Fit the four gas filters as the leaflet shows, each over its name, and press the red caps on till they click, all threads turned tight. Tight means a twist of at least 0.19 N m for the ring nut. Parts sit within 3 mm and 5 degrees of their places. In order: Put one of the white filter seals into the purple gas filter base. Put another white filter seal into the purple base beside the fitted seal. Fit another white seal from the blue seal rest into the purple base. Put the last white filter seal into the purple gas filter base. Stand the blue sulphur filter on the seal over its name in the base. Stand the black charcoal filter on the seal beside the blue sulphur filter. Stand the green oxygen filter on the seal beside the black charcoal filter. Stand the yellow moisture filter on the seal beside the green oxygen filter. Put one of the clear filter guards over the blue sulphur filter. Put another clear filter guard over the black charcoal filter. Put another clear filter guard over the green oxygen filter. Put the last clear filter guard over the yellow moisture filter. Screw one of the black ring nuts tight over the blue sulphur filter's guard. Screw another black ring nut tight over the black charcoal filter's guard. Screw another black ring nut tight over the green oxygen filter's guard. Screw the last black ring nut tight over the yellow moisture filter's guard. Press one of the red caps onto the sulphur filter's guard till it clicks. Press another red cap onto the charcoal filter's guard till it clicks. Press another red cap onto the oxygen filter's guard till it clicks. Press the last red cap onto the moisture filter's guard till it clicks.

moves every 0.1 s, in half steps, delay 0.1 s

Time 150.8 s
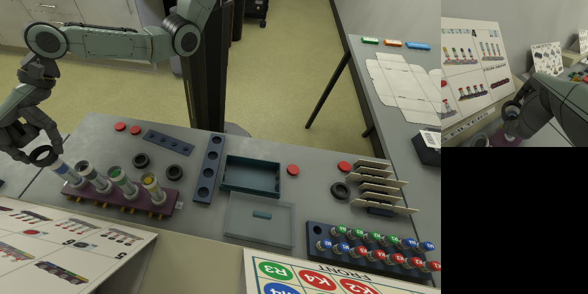C555 R392606318521587455409501459031t519521649i519589650m508554576r487551567e471581412

hold
R500502500
hold
hold
hold
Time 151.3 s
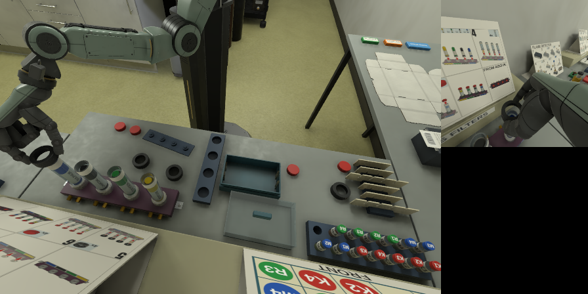C555 R392607317521587455409501459031t519521649i519589650m508554576r487551567e471581412

R500512502
R502526504502500500500
R502534504
R500538502
R500552502
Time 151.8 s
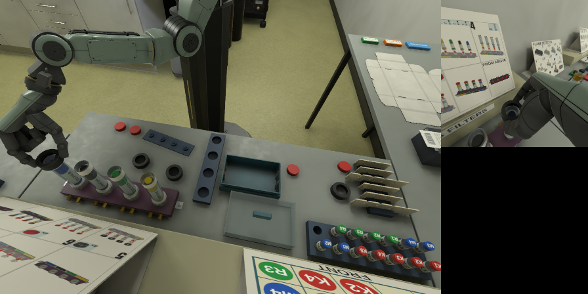C555 R392613318521587456409501459031t519521649i519589650m508554576r487551567e472582413

R500562500
R500566500
R500564502500500500500
R500566502
R500564502
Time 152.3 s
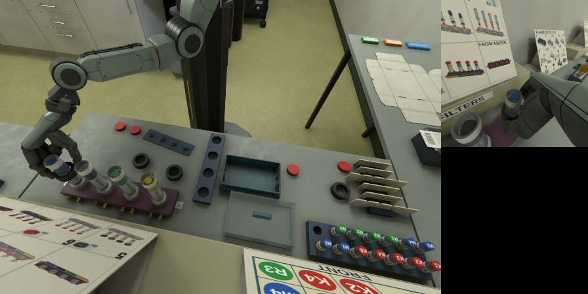C555 R392630318521587456409502459031t519521649i519589650m508554576r487551567e473583414

R500550502
R498534502
R500524500t501520496r500501500
R500520500
hold
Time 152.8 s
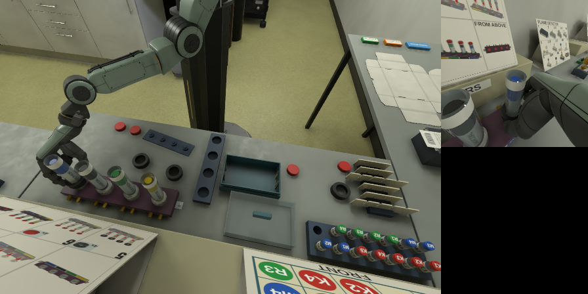C555 R392642318521587456409501459031t519521649i519589650m508554576r487551567e472583414

hold
hold
R502504502500516500500
R504504504500532500500
R506502503500536500500
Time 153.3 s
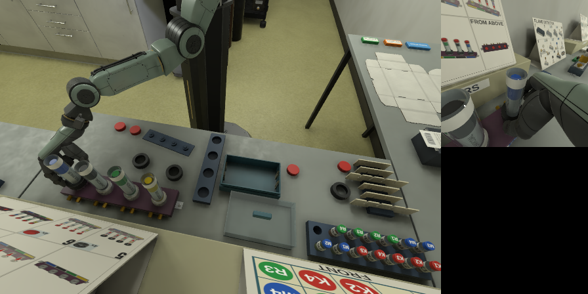C555 R392642318517587454406501467031t520521648i520589650m508554576r487552567e474584414

R506502501502536500500
R506502501502536500500
R504502502500534500500t500514498i502485498
R504500502500522500500t500505500i501495500
Rt501500500i500501500
